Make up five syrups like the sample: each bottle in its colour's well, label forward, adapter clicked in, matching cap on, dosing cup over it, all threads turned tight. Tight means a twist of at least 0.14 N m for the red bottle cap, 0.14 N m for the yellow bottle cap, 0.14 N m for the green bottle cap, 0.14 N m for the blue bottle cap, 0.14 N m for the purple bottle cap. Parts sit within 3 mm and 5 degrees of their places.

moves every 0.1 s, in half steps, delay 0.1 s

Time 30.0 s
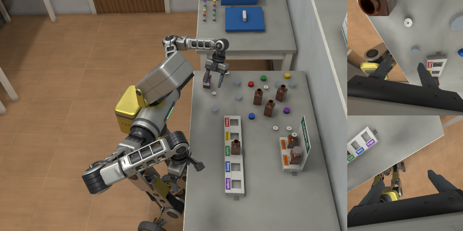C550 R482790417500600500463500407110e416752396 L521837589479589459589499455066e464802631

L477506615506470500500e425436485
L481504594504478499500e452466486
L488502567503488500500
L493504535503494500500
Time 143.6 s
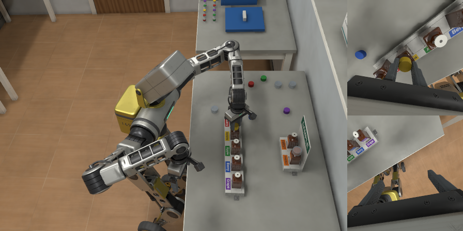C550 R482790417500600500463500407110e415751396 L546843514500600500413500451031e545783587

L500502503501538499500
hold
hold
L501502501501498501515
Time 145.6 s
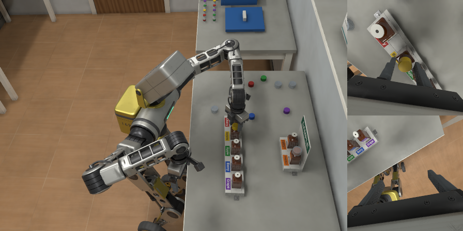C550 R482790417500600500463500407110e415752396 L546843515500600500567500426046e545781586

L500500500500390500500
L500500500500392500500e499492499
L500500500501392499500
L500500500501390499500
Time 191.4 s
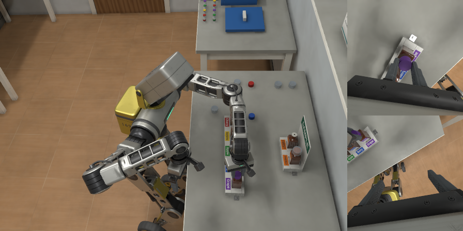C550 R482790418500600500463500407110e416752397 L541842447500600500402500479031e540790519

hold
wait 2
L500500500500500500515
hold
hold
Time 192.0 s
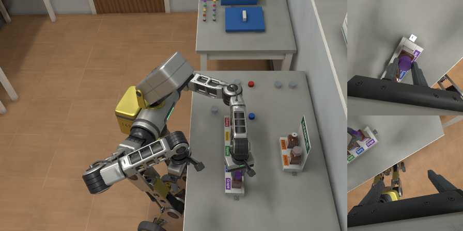C550 R482790417500600500463500407110e416752397 L541842447500600500402500479046e540790519

hold
L500500500500498500500
L500504500500462500500
L500506500500420500500
L500506500500396500500
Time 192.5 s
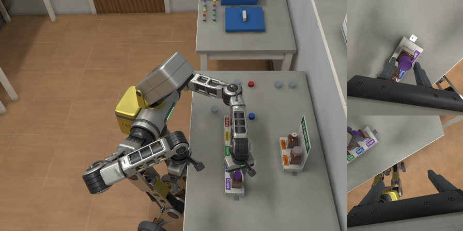C550 R482790417500600500463500407110e416752397 L541842447500600500408500460046e540790519

L500502500500390500500
L500500500500390500500
L500500500500390500500
L500500500501390499500
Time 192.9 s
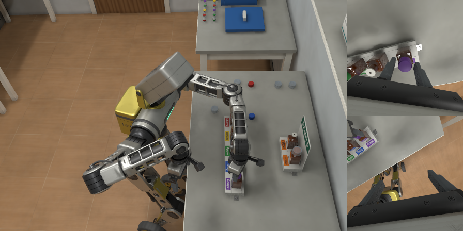C550 R482790417500600500463500407110e416752397 L541843447500600500465500406046e540790519

L500500500501390499500
L500500500499392499500
L501500501499392499500
L501500501500390500500
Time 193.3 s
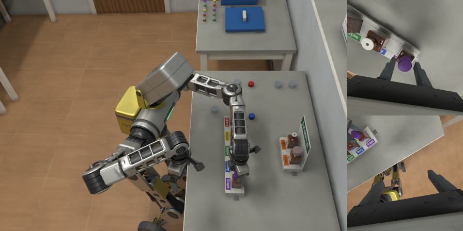C550 R482790417500600500463500407110e416752397 L541843447500600500543500410046e540789519

L501500499500390500500
L500500497499390499500
L500500500499390499500
L499500501500390500500
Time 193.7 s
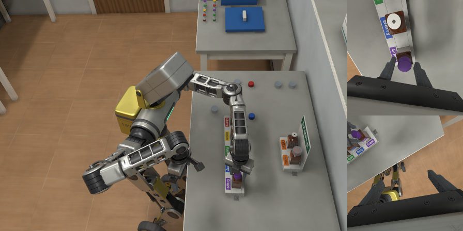C550 R482790417500600500463500407110e416752397 L541843447500600500595500470046e540788519

L500500500500390500500
L500500500500390500500
L500500500500392500500
L500500500500426500500
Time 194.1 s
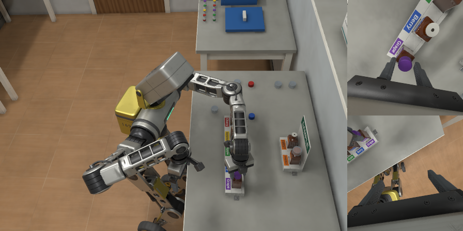C550 R482790417500600500463500407110e416752397 L541843447500600500588500548046e540787519

L500500500500470500460
L500500500500494500460
L500500500500500500465
hold
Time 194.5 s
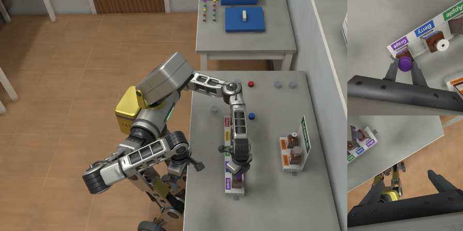C550 R482790417500600500463500407110e416752397 L541843447500600500574500567031e540787519

L500500500500504500500
L500500500500538500500
L500500500500580500500
L500500500500604500500
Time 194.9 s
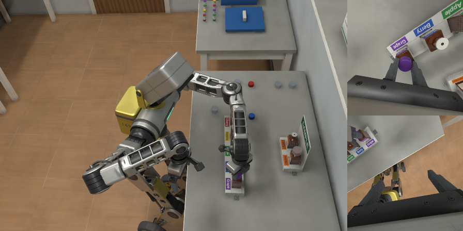C550 R482790417500600500463500407110e416752397 L541843447500600500581500559031e540787519

L500500500500608500500
L500500500500610500500
L501500501500610500500
L501500501500610500500
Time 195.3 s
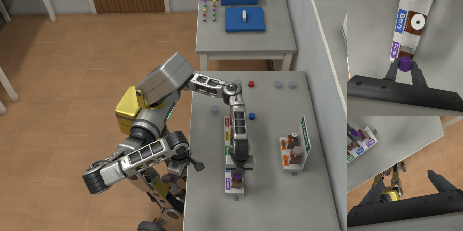C550 R482790417500600500463500407110e416752397 L541843447500600500597500474031e540789519

L503500500500610500500
L503500500500610500500
L503500500501610499500
L500500500500610497500
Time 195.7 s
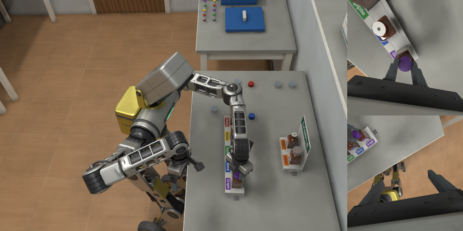C550 R482790417500600500463500407110e416752397 L541843447499600500548500412031e540789519

L500500500500610500500
L500500500500610500500
L500500500500610500500
L500502500500610500500
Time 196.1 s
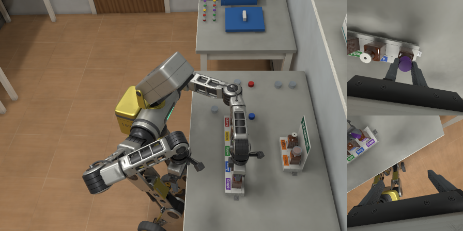C550 R482790417500600500463500407110e416752397 L541843447500600500479500402031e540790519

L500502500500610500500
L501502501501610499500
L501502501501608499500
L503500500501574499500
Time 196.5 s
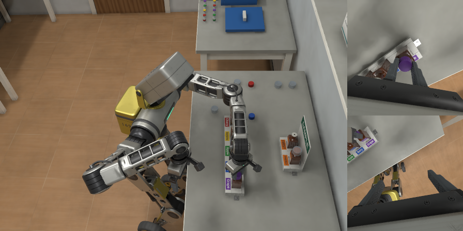C550 R482790417500600500463500407110e416752397 L541843447500600500410500457031e541790519

L503500500501530499500
hold
L501500501501500499500
hold
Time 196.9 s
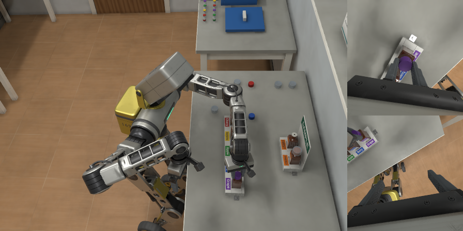C550 R482790417500600500463500407110e416752397 L541843447500600500402500479031e540791519

hold
L501500499500500500515
hold
L500500500
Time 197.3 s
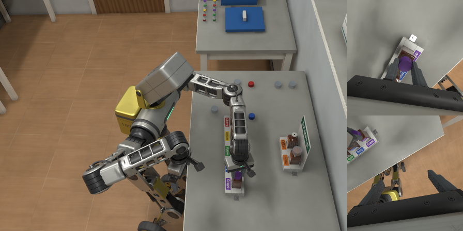C550 R482790417500600500463500407110e416752397 L541843447500600500402500479046e540791519

L499500501501472499500
L500500500501428499500
L499500499500398500500
L500500500500390500500
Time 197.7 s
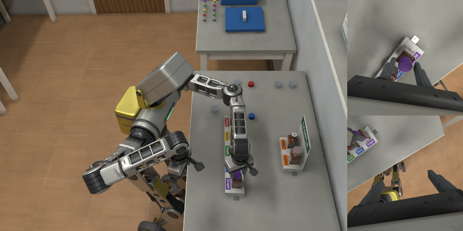C550 R482790417500600500463500407110e416752397 L541843447500600501415501447046e540790519

L500500500499390499500
L500500500499390499500
L500500500500390500500
L500500500500390500500
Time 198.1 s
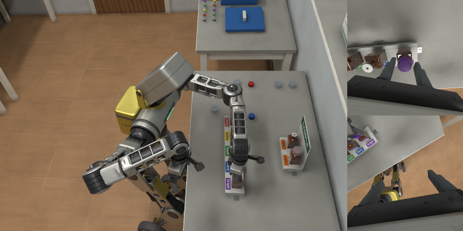C550 R482790417500600500463500407110e416752397 L541843447501600500470500404046e540790519

L500500500500390500500
L499500501500390500500
L500500500500390500500
L500500500499392499500
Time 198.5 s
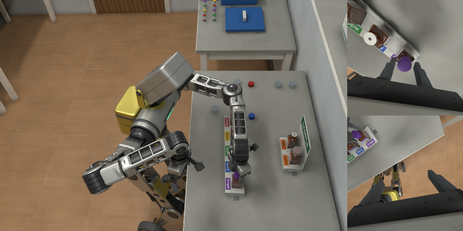C550 R482790417500600500463500407110e416752397 L541843447500600501558501418046e540789519

L500500500499392499500
L500500500499390499500
L500500500500390500500
L500500500500390500500
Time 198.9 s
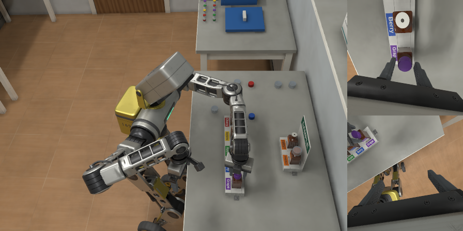C550 R482790417500600500463500407110e416752397 L541843447501600500599500485046e540789519

L500500500500390500500
L500500500500390500500
L500500500500418500500
L500500500500462500460
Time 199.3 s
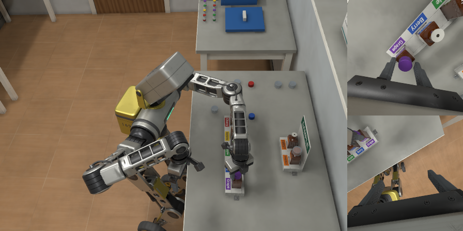C550 R482790417500600500463500407110e416752397 L541843447500600500584500554046e540788519

L500500500500492500460
L500500500500500500469
hold
hold
L500500500500528500500
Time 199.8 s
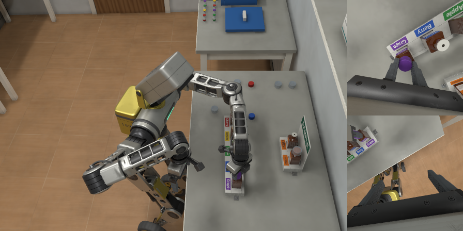C550 R482790417500600500463500407110e416752397 L541843447500600500574500567031e540788519

L500500500500570500500
L500500500500598500500
L500500500500606500500
L500500500500606500500
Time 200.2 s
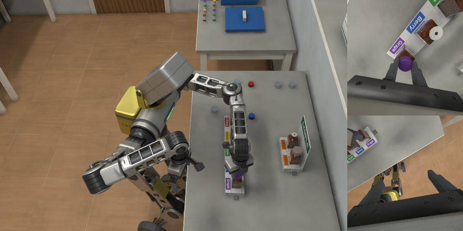C550 R482790417500600500463500407110e416752397 L541843447500600500598500520031e540789519

L500500500500606500500
L501500501500606500500
L501500501500608500500
L503502500500608500500
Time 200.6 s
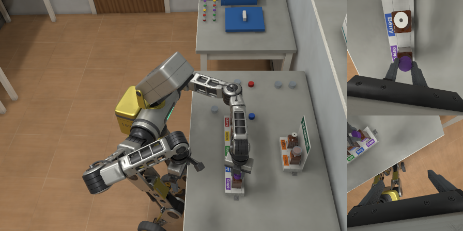C550 R482790417500600500463500407110e416752397 L541843447500600500589500454031e540789519

L503502500501606499500
L501502499501606499500
L500502500500606500500
L500502500500608500500
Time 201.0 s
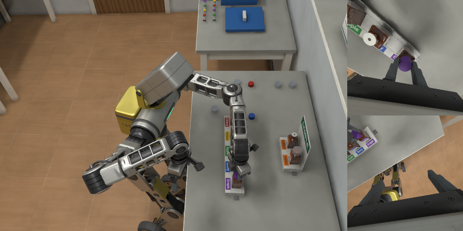C550 R482790417500600500463500407110e416752397 L541843447500600501520501402031e540790519

L501502501500608500500
L500502500500606500500
L501502499500606500500
L501502499500608500500
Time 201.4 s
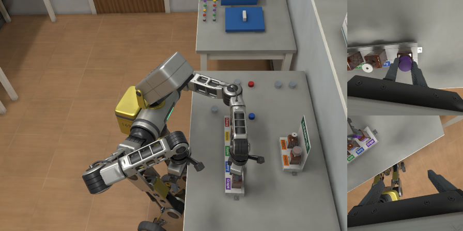C550 R482790417500600500463500407110e416752397 L541843447500600500444500417031e540790519

L503502500500608500500
L503502500501588499500
L500502500501558499500
L501500501501530499500
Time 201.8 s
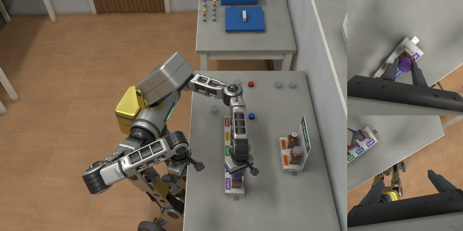C550 R482790417500600500463500407110e416752397 L541843447500600500405500470032e540791519

hold
L501500501500506500500
hold
L501500501500502500515
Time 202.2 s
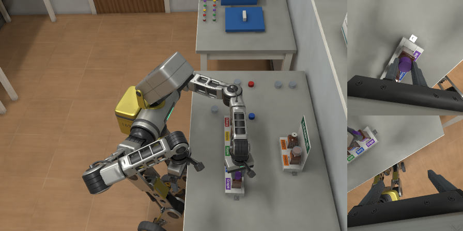C550 R482790417500600500463500407110e416752397 L541843447500600500402500478031e540791519

hold
L500500500
hold
hold
L500472503500498500500
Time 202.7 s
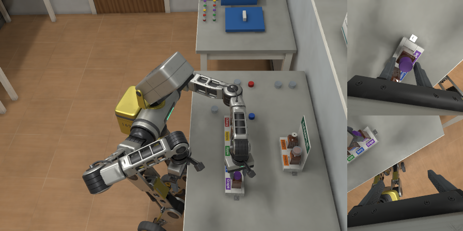C550 R482790417500600500463500407110e416752397 L541844447500600500402500479046e540791519

L504446513500492500500
L516446549500472500500
L528466592500450500506
L537490614500432500500
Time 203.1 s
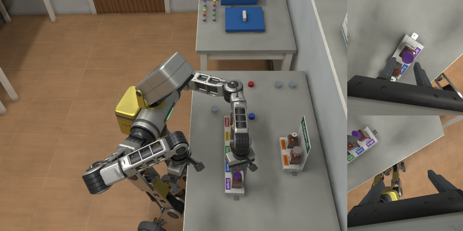C550 R482790417500600500463500407110e416752397 L542835451500600500405500470046e542787523

L537508620500420500500
L534520620501410501500
L534524617501402501500
L534526614500400500500
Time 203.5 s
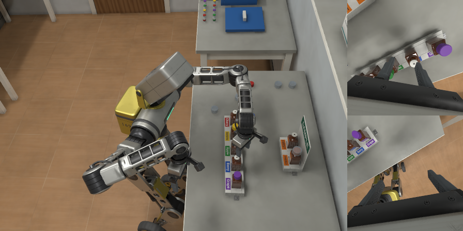C550 R482790417500600500463500407110e416752397 L551836479500600500443500418052e551788554

L534524611500400500500
L532522610501400501500e487504605
L534522609501400501500
L534522609500400500500
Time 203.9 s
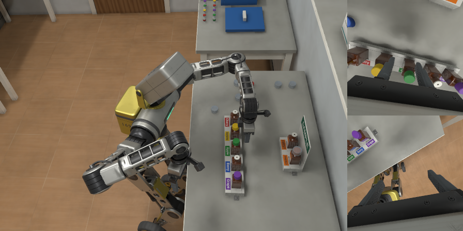C550 R482790417500600500463500407110e416752397 L558841503500600500514500401052e548789578

L535524613500402500500
L535522616500404500500
L535526616501410499500
L535532613503418500500
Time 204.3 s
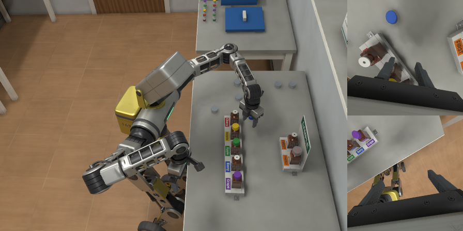C550 R482790417500600500463500407110e416752397 L566846528500600500576499435052e540793598

L531538606501430501500
L523542579500450500500
L516540549500468500500
L509524523501486499500
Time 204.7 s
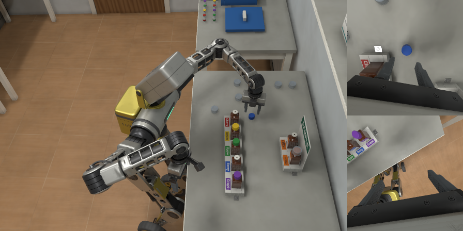C550 R482790418500600500463500407110e416752397 L572854547500600500597500476052e532796608

L501508507501496499500
hold
hold
hold
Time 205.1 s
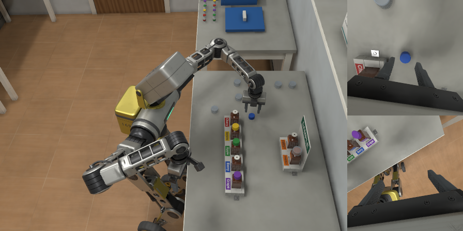C550 R482790417500600500463500407110e416752397 L572856549500600501598500480052e531796608

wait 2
L501520499
L501540499
L503546500e504506496
L501540501
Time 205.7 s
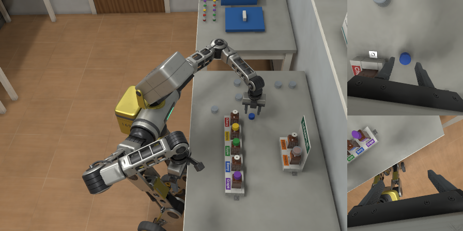C550 R482790417500600500463500407110e416752397 L572862549500600501598500480052e532797608

L500522500
hold
L500500500
L500500500499500501460
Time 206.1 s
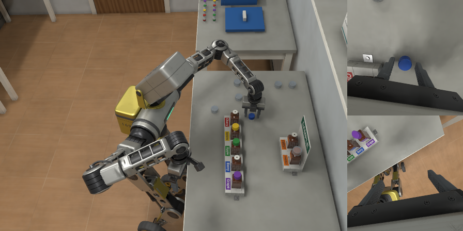C550 R482790417500600500463500407110e416752397 L573866549500600501598500480052e532798607

L500500500499500501460
L500500500500500500460
L500500500500500500490
L500500500500500500490
L500500500500500500490
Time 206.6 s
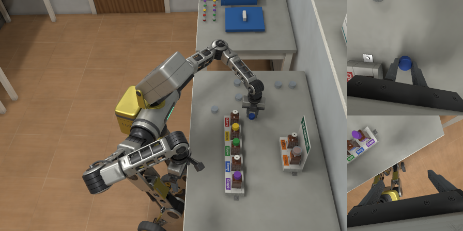C550 R482790417500600500463500407110e416752397 L573866549500600500598500480031e532798607

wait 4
L500474494500494500500
L500448483500482500500
L497436449500458500500
L493440418500434500500
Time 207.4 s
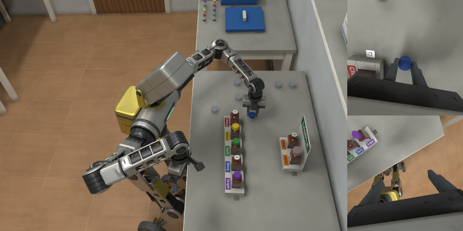C550 R482790418500600500463500407110e416752397 L572859546500600500599500490031e534796605

L492448400501418499500
L490460398500408500500e546478425
L488470401500404500500
L488474407499402499500
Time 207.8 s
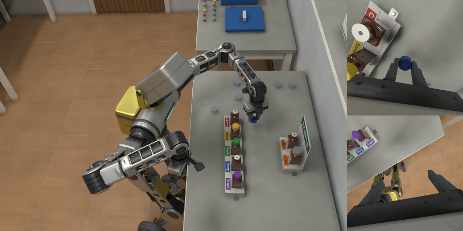C550 R482790417500600500463500407110e416753397 L571849525500600501587500549031e544792590

L484476411499402499500
L479476415500404500500
L474476415500404500500
L469476417499402499500
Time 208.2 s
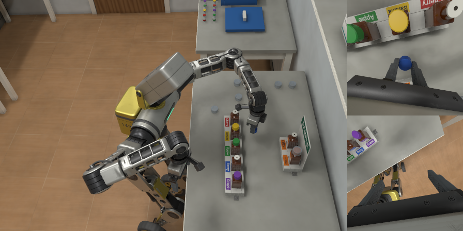C550 R482790417500600500463500407110e416753397 L566843506500600501534499594031e549789574

L464476420499402499500
L457476421500404500500
L448474419499404501500e502476424
L443474416499404499500e496472421
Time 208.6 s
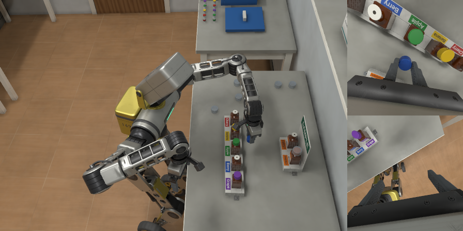C550 R482790417500600500463500407110e416752397 L558838489500600501464499593031e551785558

L438474412499410499500e491472415
L437478413500420500500
L450490431499442501500
L466504455499464501500
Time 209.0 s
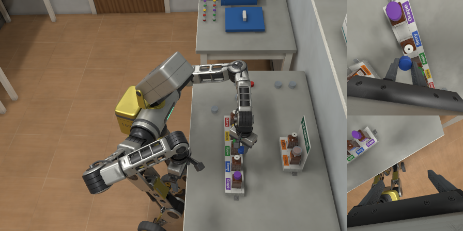C550 R482790417500600500463500407110e416752397 L545833470501600501416500555031e548781541

L484506479499482501500
hold
hold
hold
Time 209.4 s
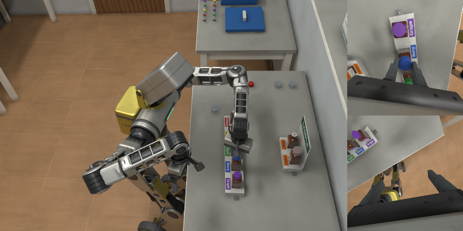C550 R482790417500600500463500407110e416752397 L542834466500600500411500545031e547781538

L500500500
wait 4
L501502501
L501506504
L501508507
L503506508
